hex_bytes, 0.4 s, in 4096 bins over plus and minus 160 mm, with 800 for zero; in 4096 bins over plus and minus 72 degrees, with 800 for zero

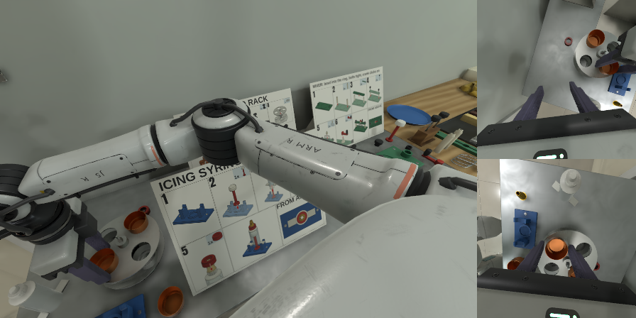R -307 469 155, 0 100 0, -45 0 89, 63. L -477 388 235, 16 97 20, 79 0 -62, 68. Base. Camera 1360, 0 69 72, 100 0 0

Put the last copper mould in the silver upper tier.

73C7635B08008008008218248AF81B800800800787800800800
